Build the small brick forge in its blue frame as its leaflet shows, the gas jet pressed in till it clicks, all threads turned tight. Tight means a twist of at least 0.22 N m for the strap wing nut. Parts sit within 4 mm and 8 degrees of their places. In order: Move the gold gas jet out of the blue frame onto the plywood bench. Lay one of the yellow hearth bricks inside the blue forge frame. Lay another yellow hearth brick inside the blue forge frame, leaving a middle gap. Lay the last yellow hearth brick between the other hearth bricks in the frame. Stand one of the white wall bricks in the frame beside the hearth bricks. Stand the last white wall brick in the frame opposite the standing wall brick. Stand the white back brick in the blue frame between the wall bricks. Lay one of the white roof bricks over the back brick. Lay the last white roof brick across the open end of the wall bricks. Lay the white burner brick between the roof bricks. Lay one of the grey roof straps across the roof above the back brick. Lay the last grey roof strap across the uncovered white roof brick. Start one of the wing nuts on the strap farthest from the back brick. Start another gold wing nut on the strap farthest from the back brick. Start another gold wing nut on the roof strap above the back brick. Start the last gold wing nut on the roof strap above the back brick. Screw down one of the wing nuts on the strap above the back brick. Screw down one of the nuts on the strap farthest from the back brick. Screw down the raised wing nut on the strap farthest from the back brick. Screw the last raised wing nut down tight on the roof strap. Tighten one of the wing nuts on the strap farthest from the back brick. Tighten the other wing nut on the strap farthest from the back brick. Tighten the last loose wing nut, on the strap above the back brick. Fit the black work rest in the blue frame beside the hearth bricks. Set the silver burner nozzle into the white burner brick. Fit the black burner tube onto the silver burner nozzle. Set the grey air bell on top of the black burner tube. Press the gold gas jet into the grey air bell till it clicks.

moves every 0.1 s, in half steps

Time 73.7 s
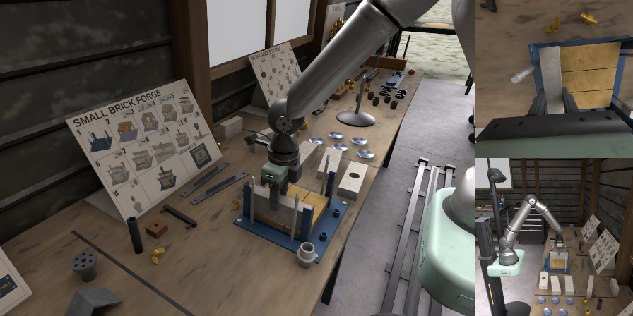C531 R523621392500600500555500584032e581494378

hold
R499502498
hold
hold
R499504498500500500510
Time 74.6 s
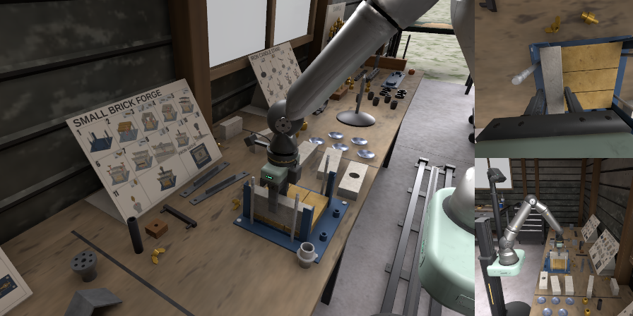C531 R523622392500600500555500584042e581495378

R500474500
R501456502
R500440503
R501442520500494500508
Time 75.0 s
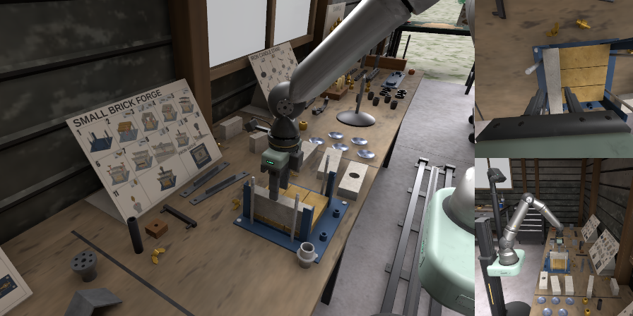C531 R523611393500600500554500584043e586491378

R504458550500482500500
R502478578500474500500
R502490597500468500500
R503498606500464500500
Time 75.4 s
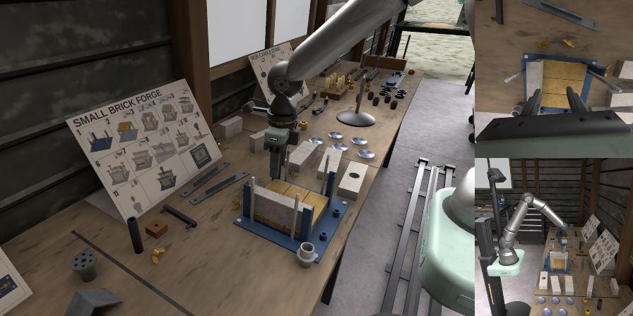C531 R524606411500600500535500594050e589490384

R505504610500462500500
R504506608500464500500
R504504608500464500500
R505506607500462500500
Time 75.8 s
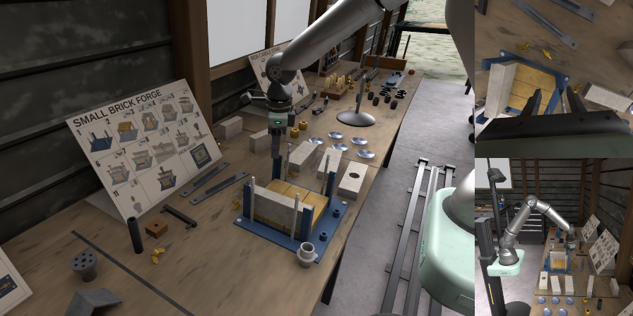C531 R524607432500600500511500599050e587494397

R503506606500464500500
R503504606500464500500
R504504608501464502500
R505504607501464502500
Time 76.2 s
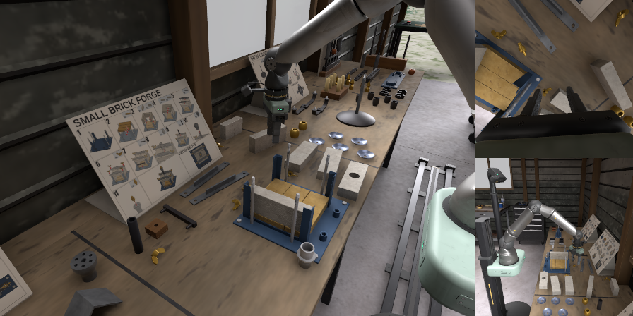C531 R525608456500600499483501599050e586500411

R503506606500464500500
R504506608502462499500
R504506608501462502500
R504506608501464502500
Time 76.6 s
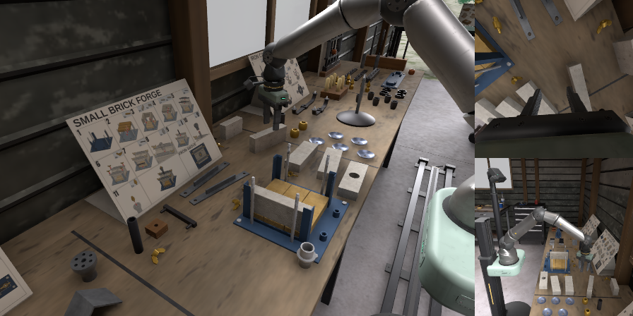C531 R526609480500600500456501590050e586510425

R504510605500464500500
R504516592500468500500
R502522570501476502500
R501522544501486502500
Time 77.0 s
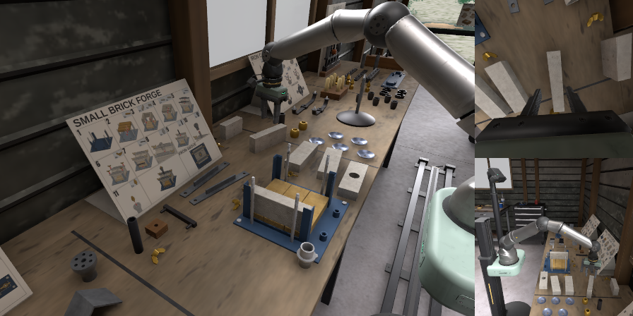C531 R527613501500600499435501576050e585524438

R500518521
R500510506
R499504498
hold
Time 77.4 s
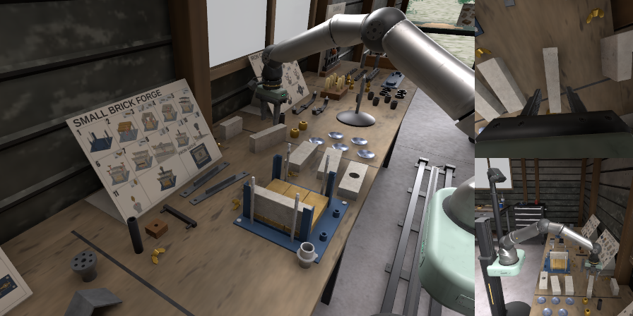C531 R527615503500600500434500575050e585527440

R500500500500498500500
R500500500
hold
hold
R500510500
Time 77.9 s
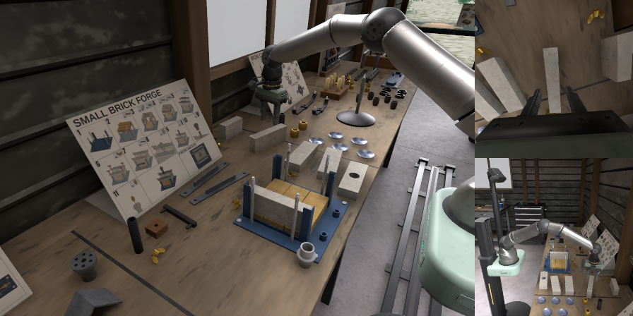C531 R527615503500600500433500575050e585527440

R500524500
R502540499502502499500
R500550497
R499546498
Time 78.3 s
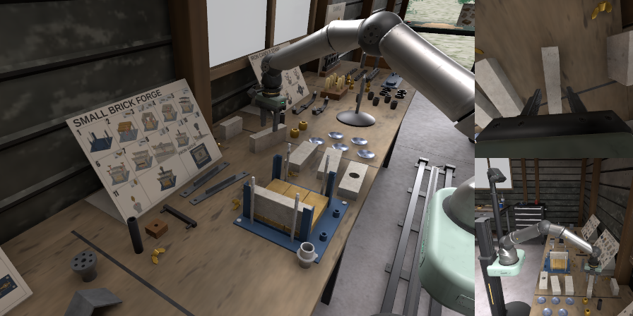C531 R527622503501600500434500575050e583530441

R500534500
R502522499501502502500
R500514500
hold
